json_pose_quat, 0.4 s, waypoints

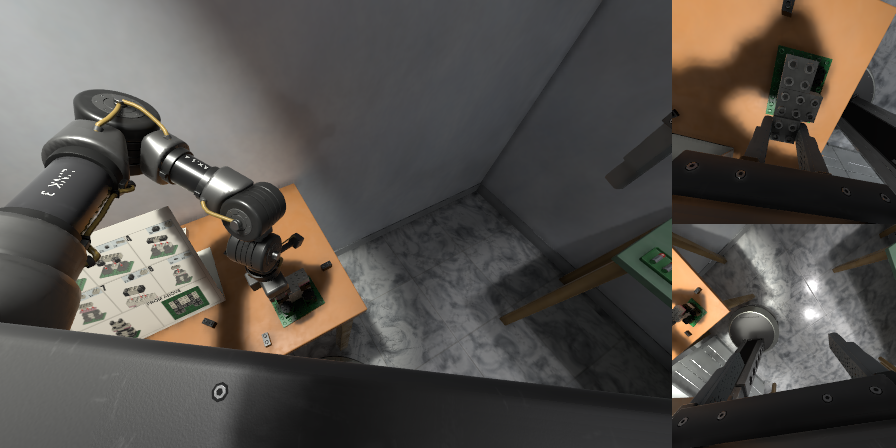R 370 -351 521, 0 0 -100, 18 -98 0, 110. L 331 174 112, 0 0 -100, -79 -61 0, 30. Camera 120 7 738, 55 6 -83, 10 -99 0
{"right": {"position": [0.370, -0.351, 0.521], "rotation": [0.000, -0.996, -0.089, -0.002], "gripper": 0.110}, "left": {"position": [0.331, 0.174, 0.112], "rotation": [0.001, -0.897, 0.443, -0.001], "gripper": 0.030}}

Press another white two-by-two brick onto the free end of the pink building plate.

{"right": {"position": [0.371, -0.350, 0.521], "rotation": [0.000, -0.996, -0.088, -0.002]}, "left": {"position": [0.331, 0.174, 0.102], "rotation": [0.000, -0.897, 0.442, 0.000], "gripper": 0.000}}
